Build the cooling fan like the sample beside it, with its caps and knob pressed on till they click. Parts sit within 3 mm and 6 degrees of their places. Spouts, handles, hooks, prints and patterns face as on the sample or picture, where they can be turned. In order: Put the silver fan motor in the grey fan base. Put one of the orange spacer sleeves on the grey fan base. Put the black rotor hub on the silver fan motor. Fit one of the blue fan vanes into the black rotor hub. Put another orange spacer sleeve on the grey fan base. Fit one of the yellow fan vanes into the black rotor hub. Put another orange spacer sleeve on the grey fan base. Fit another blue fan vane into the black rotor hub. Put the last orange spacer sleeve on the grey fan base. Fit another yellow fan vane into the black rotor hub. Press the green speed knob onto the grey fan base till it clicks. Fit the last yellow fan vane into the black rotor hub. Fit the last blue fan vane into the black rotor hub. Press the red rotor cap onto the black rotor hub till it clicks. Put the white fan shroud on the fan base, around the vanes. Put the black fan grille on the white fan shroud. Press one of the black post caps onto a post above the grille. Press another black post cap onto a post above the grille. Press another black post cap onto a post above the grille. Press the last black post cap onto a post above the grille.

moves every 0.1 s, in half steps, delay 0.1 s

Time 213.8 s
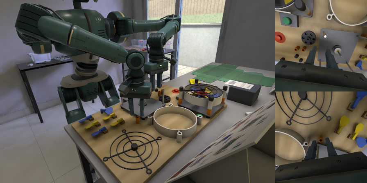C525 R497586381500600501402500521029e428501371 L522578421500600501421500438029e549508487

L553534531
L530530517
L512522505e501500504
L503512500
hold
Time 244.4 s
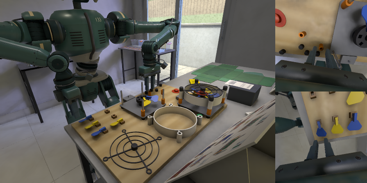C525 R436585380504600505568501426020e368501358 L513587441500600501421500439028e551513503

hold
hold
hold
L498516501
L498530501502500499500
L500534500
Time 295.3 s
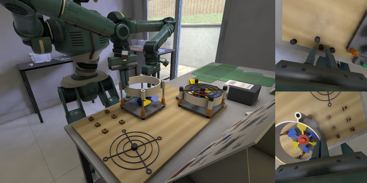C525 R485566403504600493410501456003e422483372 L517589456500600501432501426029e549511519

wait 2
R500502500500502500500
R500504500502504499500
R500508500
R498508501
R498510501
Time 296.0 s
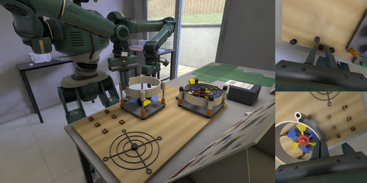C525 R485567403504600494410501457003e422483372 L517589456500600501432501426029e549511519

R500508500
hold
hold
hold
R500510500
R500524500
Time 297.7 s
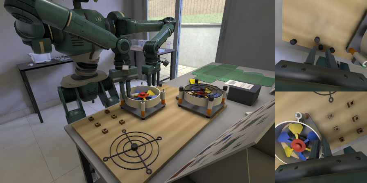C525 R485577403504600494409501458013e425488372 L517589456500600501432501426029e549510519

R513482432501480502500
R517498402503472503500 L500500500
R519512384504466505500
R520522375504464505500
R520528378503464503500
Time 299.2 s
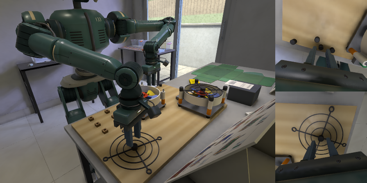C525 R495588347501600501446501416034e425512369 L517589456500600501432501426029e549510519

R500514500
R502530499
R501534502
R501526502
R500514500
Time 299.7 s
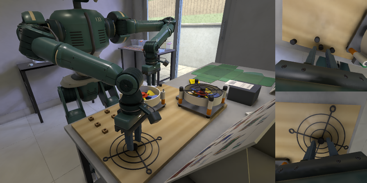C525 R495593347501600501446501416034e426515370 L517589456500600501432501426029e549510519

hold
R500502500
R500500500500500500466
R500500500
hold
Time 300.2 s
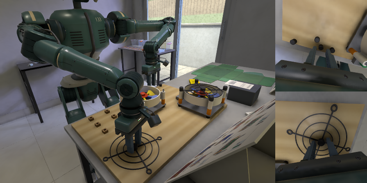C525 R495595347501600500446501416029e427517370 L517589456500600501432501426029e549510519

hold
hold
hold
R500484500
R501464504
R503434516500504500500
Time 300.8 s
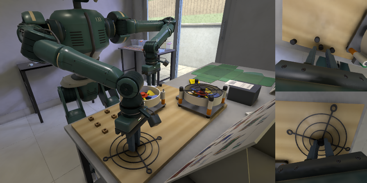C525 R495594347501600500446501416019e427516370 L517589456500600501432501426029e549510519

R506412535500508500500
R509406563500512500500
R511418590501518502500
R514436609501522502500e505442512
R517454619501524502500e515448521
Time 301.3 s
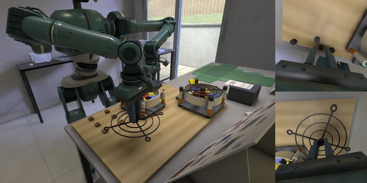C525 R496573360501600500438501421019e423501368 L517589456500600501432501426029e549510519

R517472625502524499500
R516484628502526499500
R517494625501526502500
R517504619501524502500
R514512603500520500500
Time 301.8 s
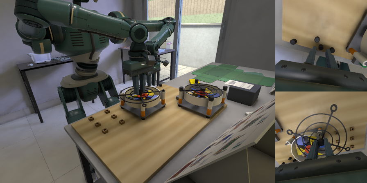C525 R500566393500600500422500437019e430491375 L517589456500600501432501426029e549511519

R509518579502516499500
R506518550502512499500
R505518527
R502512512500502500500
R500506503
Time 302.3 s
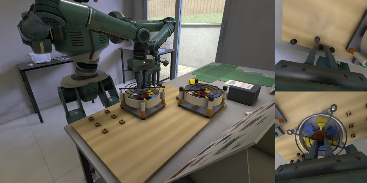C525 R502570411500600501415501448019e437491382 L517589456500600501432501426029e549511519

R500502500
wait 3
R500500500
R500502500500502500500
R500506500
R500508500
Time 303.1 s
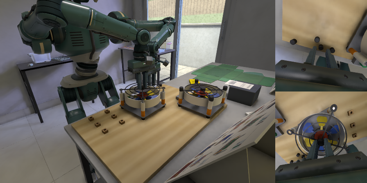C525 R502571412500600501414501448019e438492382 L517589456500600501432501426029e549511519

R500510500
R500512500
R500512500
R500512500
R499508498
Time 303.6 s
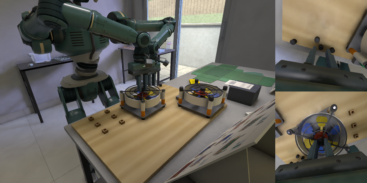C525 R502574412500600501414501449019e438493382 L517589456500600501432501426029e549511519

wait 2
R500500500
hold
L500508500
L500522500
L498532501
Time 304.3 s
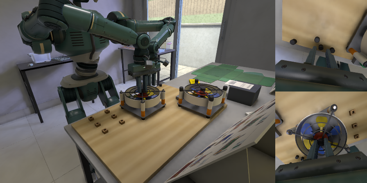C525 R502575412500600501414500449019e438494382 L517590456500600501432501426029e549511519

L498532501
L500522500
hold
hold
R500500500500500500510 L500500500500500500470
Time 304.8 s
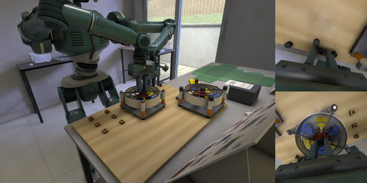C525 R502575412500600501414500449019e438494382 L517596456500600501432501426029e550513517

hold
hold
hold
hold
hold
R500484500 L500484500
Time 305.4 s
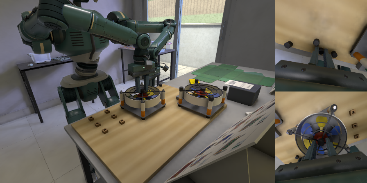C525 R502575412500600501414500449029e438494382 L517596456500600501432501426016e550513517

R495468497500500500521 L498462494e501482502
R470456481 L494436474
R441454464 L490420448
R412458446 L483420418
R393466436e395458445 L479432395e503460390
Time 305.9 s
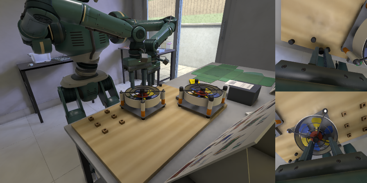C525 R496567408500600501414500449050e431488377 L516584451500600500433501426016e550508514

R385472430 L476446382
R384478431 L475458377
R384484431 L475472374
R388488433 L474480373
R401496442 L475488374
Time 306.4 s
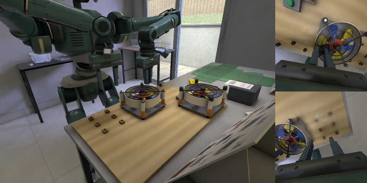C525 R467559390501600501414501449050e400480364 L510570420500600501433501426016e547501482

R420504455 L476496379
R450512469e448506497 L480506396
R473516484 L486510415
L493514446
L498516470
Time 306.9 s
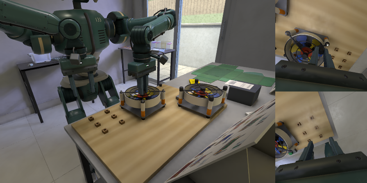C525 R449561379501600501414501448050e380482361 L503569390500600501433501426016e535503457

R500500500 L501514489500500500500
hold
L500504500
hold
hold
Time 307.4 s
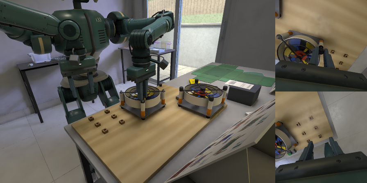C525 R449561379500600500414501449050e380482361 L503572386500600501433501426016e533505454

hold
L503502500
L503504500
L500506500
L500508500
L500510500
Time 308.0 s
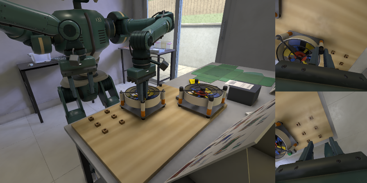C525 R449561379500600500414501449050e380482361 L503573386500600501433501426016e533505454

L500512500
L500518500
L501524502
L501522502
L501522502500500500500
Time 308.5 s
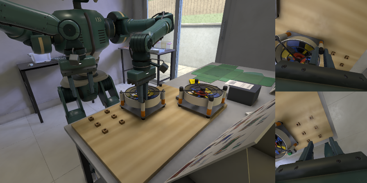C525 R449561379500600500414501449050e380482361 L503575386501600500433501426016e533506453

hold
hold
L501516502
L501510502
L501504502
L501502502500500500510
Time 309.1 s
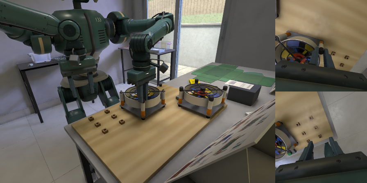C525 R449561379500600500414501449050e380482361 L503575386501600500433501426016e533506454

L501500502
hold
hold
L500498500
L500486500e497486497
L500472503500500500503
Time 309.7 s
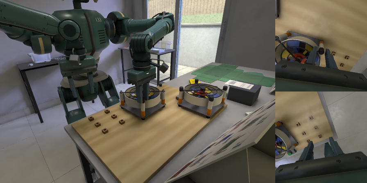C525 R449561379500600500414501449050e380482361 L503575387501600500433501426026e533506454

L504464517
L512466539
L524476571
L532492599
L536506614
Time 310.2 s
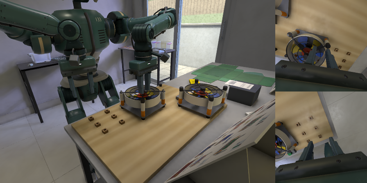C525 R449561379500600501414501449050e380482361 L506567395501600500433500426029e538501462

L537514618
L537520618503500500500
L537526615
L537534615e520510619
L535538612
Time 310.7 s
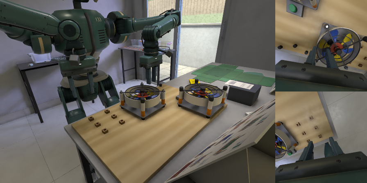C525 R449561379500600501414501449050e380482361 L515571425501600500433501426029e550502491

R500500500 L532542606
L529548596
L524552574
L516552550
L509540526
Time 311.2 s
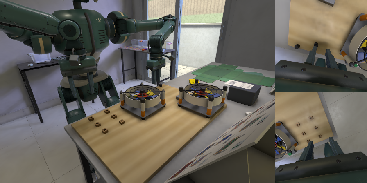C525 R449561379500600501414501449050e380482361 L523583452500600500433500426029e549508519

L503528510
L503514503
hold
L500500500
hold
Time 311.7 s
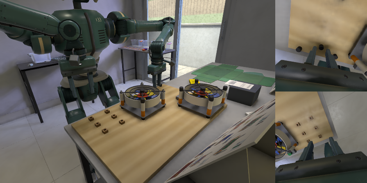C525 R449561379500600500414501449050e380482361 L524589455500600501433501426029e549510522

L499502498
L500514500
L500528500
L500532500
L500528500
L500516500
